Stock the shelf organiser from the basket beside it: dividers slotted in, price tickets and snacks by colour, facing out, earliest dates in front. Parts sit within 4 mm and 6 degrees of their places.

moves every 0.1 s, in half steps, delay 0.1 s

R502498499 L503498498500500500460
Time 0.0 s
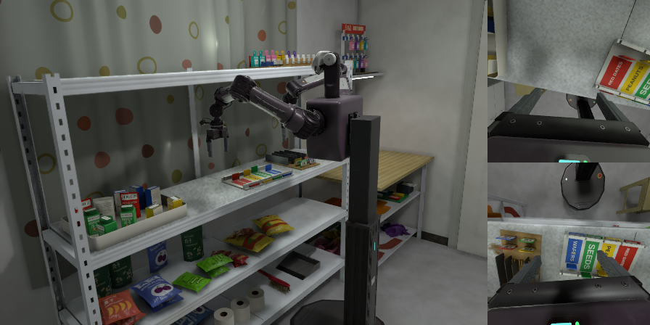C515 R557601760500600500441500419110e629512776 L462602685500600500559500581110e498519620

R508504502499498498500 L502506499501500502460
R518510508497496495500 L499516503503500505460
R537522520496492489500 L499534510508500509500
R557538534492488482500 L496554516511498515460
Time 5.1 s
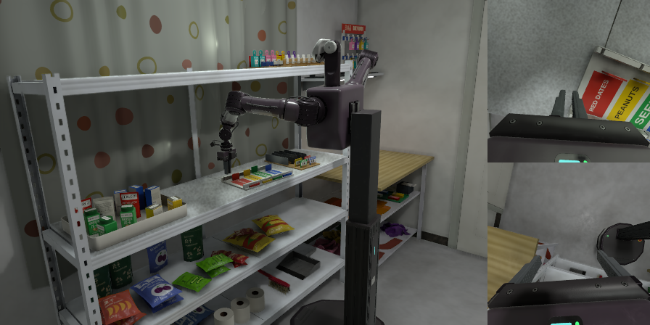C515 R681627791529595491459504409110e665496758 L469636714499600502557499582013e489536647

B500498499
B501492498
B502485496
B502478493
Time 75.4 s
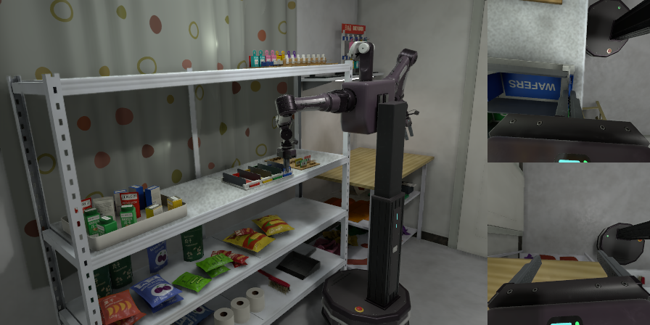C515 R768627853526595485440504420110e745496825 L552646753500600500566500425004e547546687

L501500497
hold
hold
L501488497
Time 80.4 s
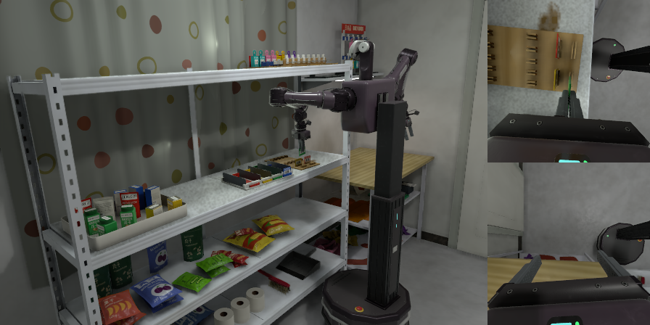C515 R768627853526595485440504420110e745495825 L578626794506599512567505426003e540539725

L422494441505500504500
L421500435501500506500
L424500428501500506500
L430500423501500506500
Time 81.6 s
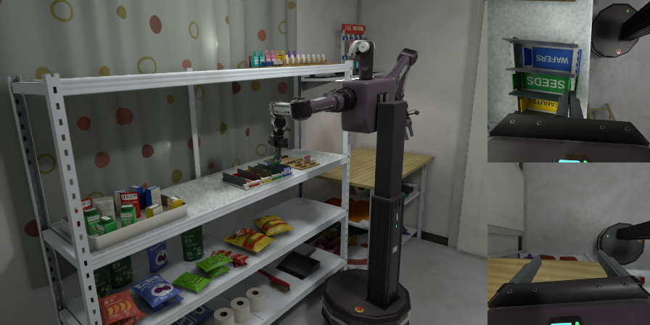C515 R768627853526595485440504420110e745496825 L538627743496599513565512425003e561548666

L496552486483500494500
L500544500485500495500
L501528502489500497500
L503512498
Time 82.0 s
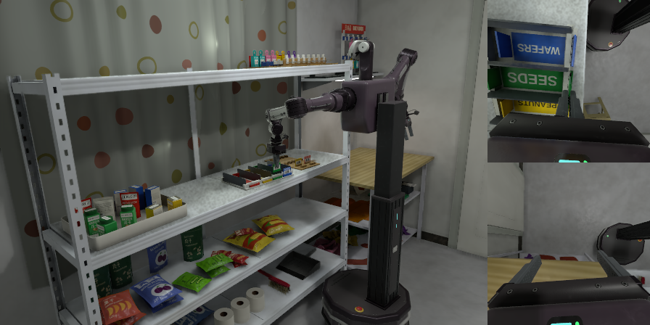C515 R768627854526595485440504420110e745496826 L536637740500600501565501424003e557547671

hold
L501498495
hold
L500500500
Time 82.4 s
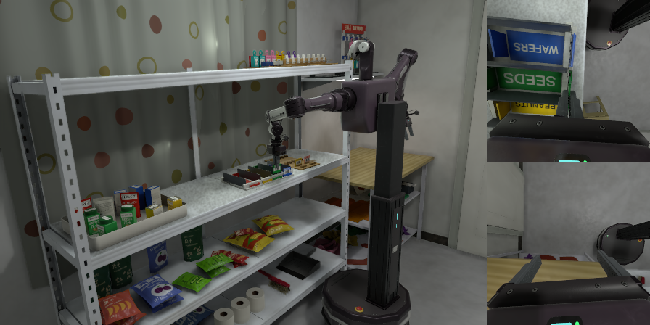C515 R768627853526595485440504420110e745495825 L536638740500600500565500424003e555547673

hold
hold
hold
L503506498
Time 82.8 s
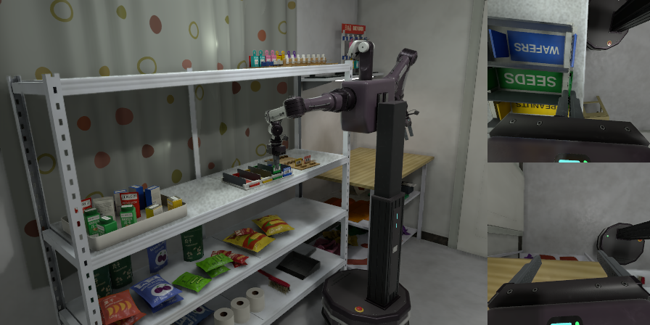C515 R768627853526595485440504420110e745496825 L536638740500600500565500424003e555547673

L503516498
L503522498
L502522499
L499522498
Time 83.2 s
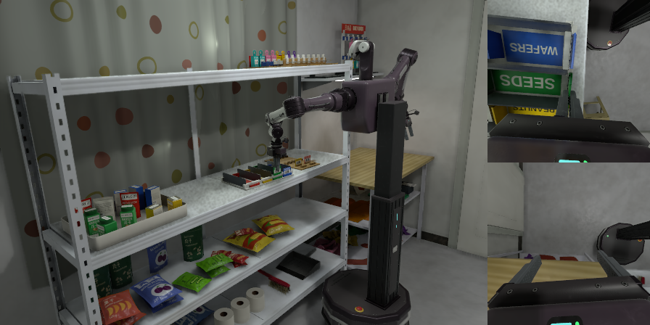C515 R768627853526595485440504420110e745495825 L537642740500600500565500424003e555547674

L501520497
L502518499
L501516497
L501510497
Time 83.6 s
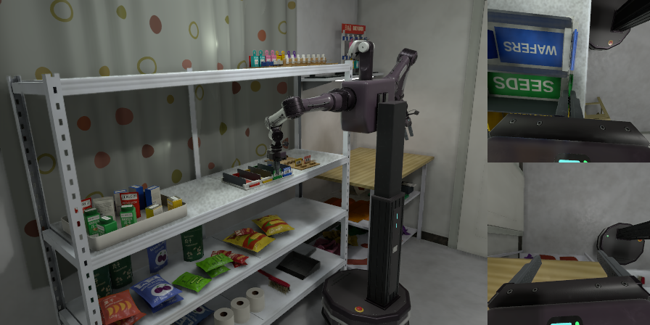C515 R768627853526595485440504420110e745495825 L537646740500600500565500424003e554547675

hold
hold
hold
L502502499500500500513
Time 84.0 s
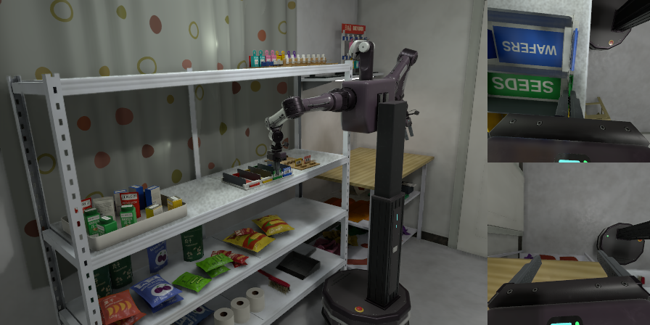C515 R768627853526595485440504420110e745496826 L537647740500600500565500424003e553547675

hold
hold
hold
L501500497
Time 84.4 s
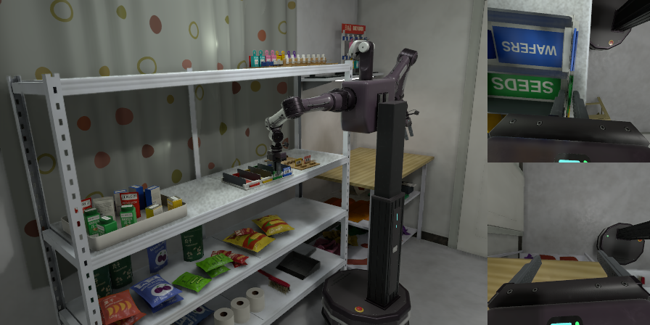C515 R768627853526595485440504420110e745496826 L537647740500600500565500424016e553547676

hold
hold
hold
hold
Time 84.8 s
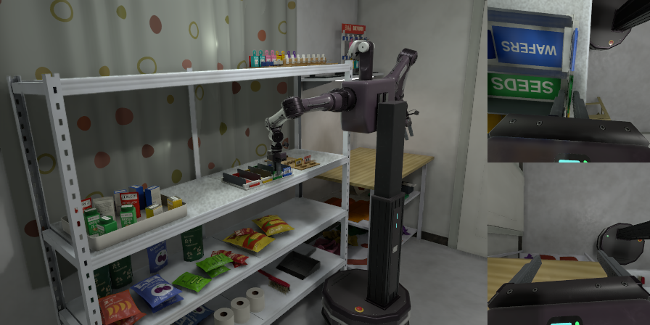C515 R768627853526595485440504420110e745495825 L537647740500600500565500424016e553547675

hold
hold
hold
L502500499
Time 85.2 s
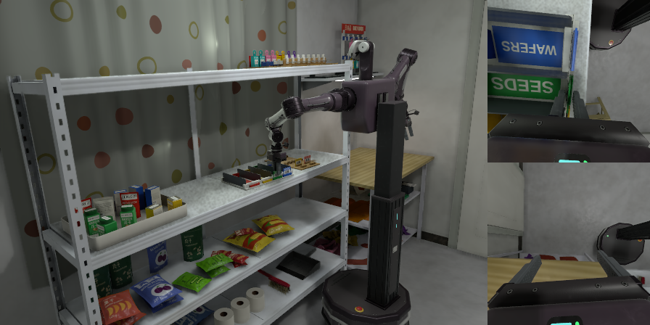C515 R768627853526595485440504420110e745495825 L537647740500600500565500424016e553547675

hold
L502500499
hold
hold
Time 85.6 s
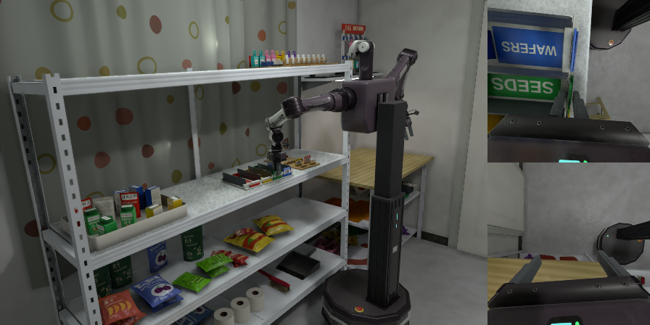C515 R768627853526595485440504420110e745495825 L537647741500600500565500424016e553547676

hold
L501488497
L502472499
L502452503
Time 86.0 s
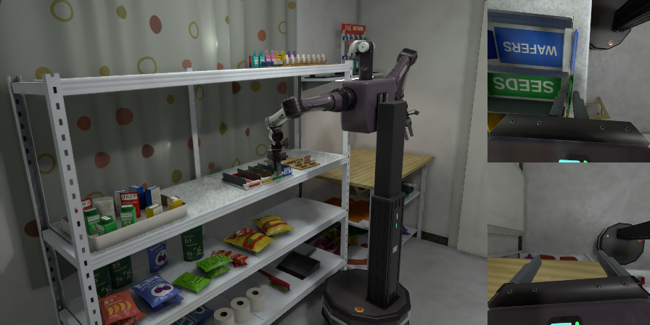C515 R768627853526595485440504420110e745496825 L537645741500600500565500424016e553547675

L502440515503500501500
L506456547504500500500
Re500500500 L511482579e459482565
L518496596e448480590
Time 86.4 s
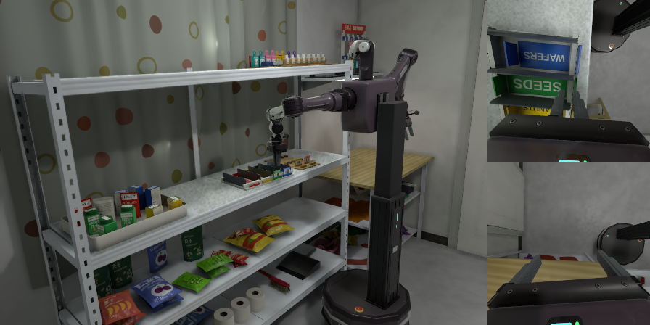C515 R768627853526595485440504420110e745495825 L538636748500600502565502424016e553546676

L525498596e456480592
L539502591e464486594
L544498585e472488588
L553498580502498499500e479490588
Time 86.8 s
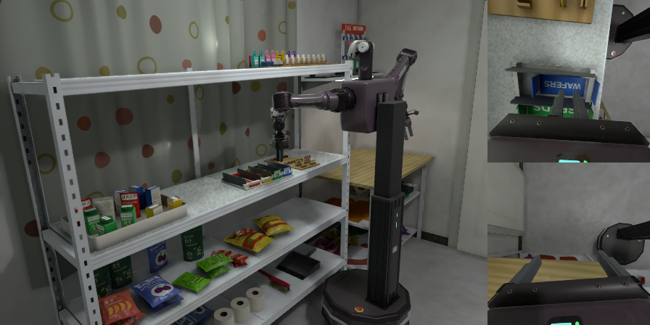C515 R768627854526595485440504420110e745495826 L544636770500600502565501424016e543542696

L558498577
L559498574
L563500572
L568500569
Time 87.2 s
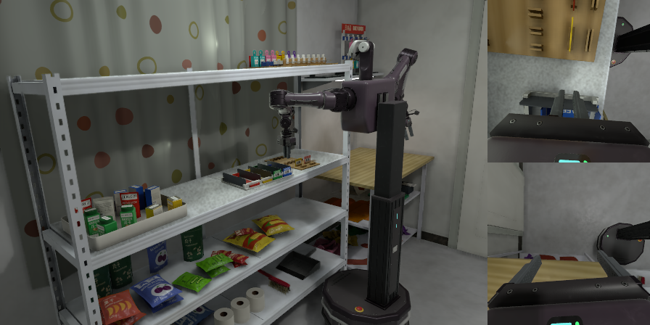C515 R768627853526595485440504420110e745495825 L557635787500600502566501425016e540541717

L570500566
L565500557e515500582
L555502544500500500500e518496571
L536508526497500499500e513502550
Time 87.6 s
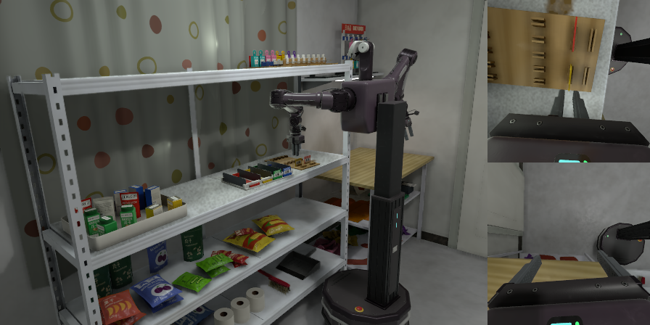C515 R768627854526595485440504420110e745496825 L572636802500600502566501425016e542542736

L514516508496500500500e510510533
L503514501498500501500
hold
hold
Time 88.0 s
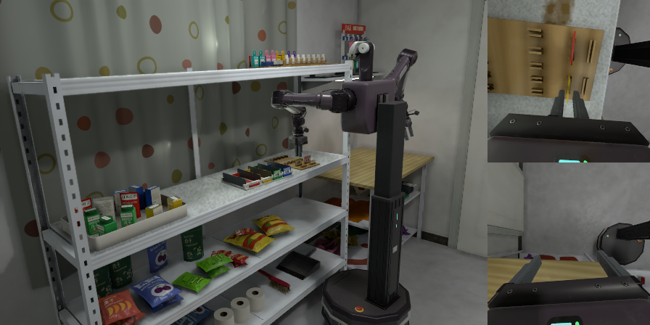C515 R768627854526595485440504420110e745496825 L575639805500600500566500425016e544543744

L500498496
hold
hold
hold
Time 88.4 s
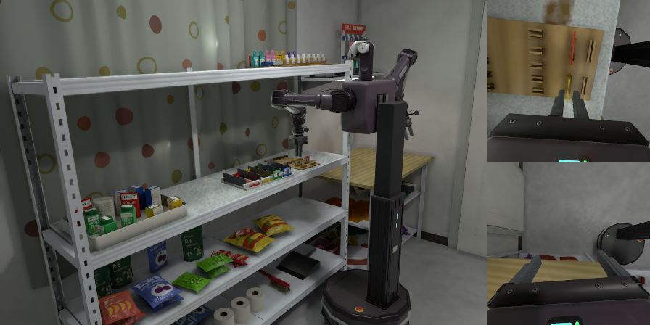C515 R768627853526595485440504420110e745496825 L575638805500600500566500425016e544543744

hold
L499498494
hold
hold
hold
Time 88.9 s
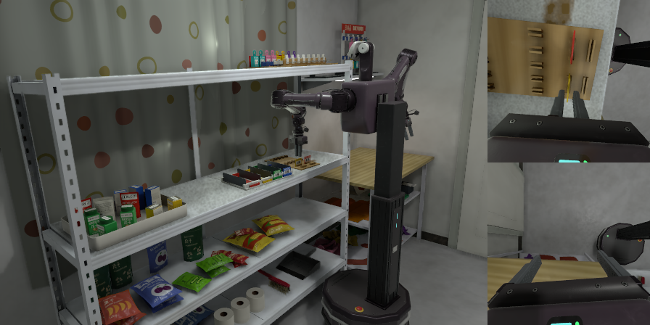C515 R768627853526595485440504420110e745496825 L575638804500600500566500425016e544543743

L499508498
L499518498
L500528496
L500534496
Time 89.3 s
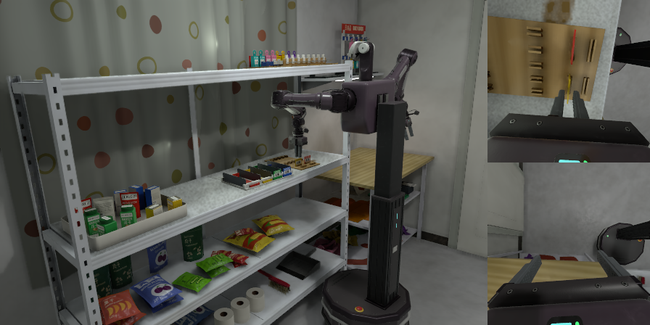C515 R768627853526595485440504420110e745496825 L575640804500600500566500425016e544544744

L498528497
L501520497
L501510497
hold
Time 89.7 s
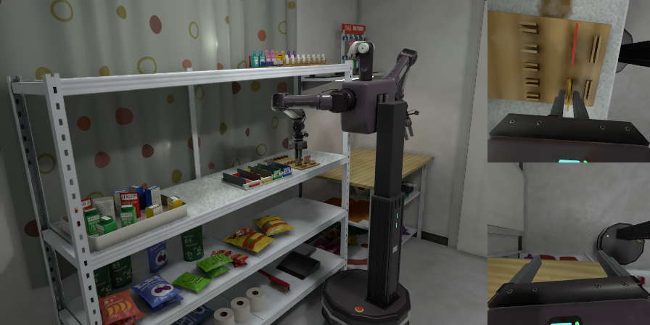C515 R768627853526595485440504420110e745496825 L575647804500600500566500425016e544547745

hold
L500498496500498500484
hold
hold
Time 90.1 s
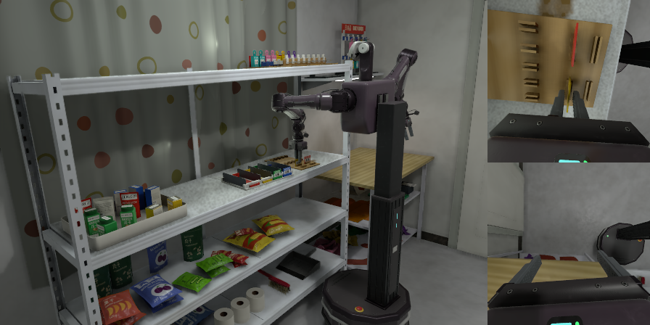C515 R768627853526595485440504420110e745496825 L575647804500600500567500426016e544547745

hold
hold
hold
hold
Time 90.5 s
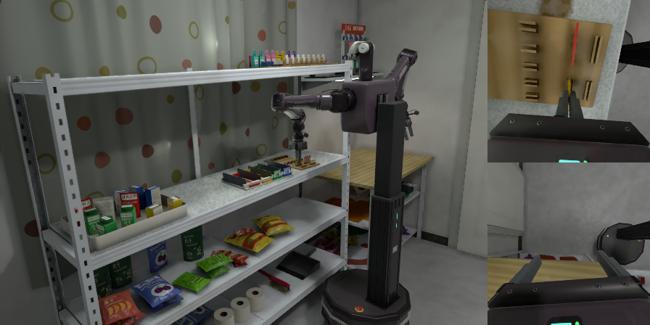C515 R768627853526595485440504420110e745496825 L575647804500600500567500426003e544547745

hold
L501486497
L501470497502500499500
L499452498503500498500
L501440497507500496500
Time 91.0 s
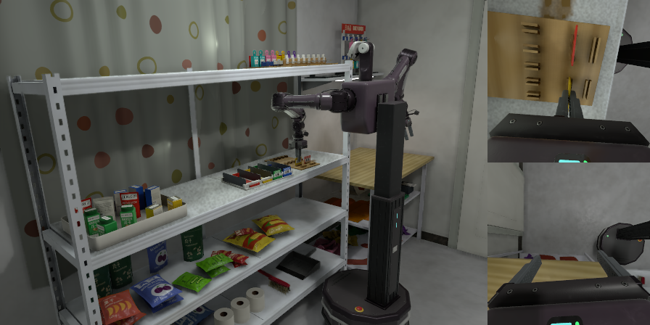C515 R768627854526595485440504420110e745496825 L575644804500600500567500426003e544546744

L500438496513500495500
L496442493520500491500e487476438
L480448481523500491500
L460456467520500495500
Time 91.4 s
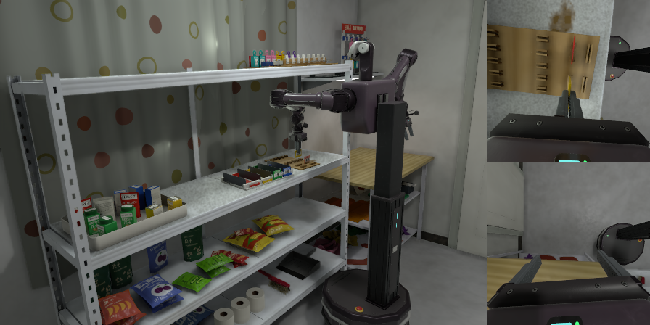C515 R768627854526595485440504420110e745496825 L575631804504599510567504426003e541540733

L439476450512500500500
L425492437505500504500
L420500429501500506500
L421500423501500506500
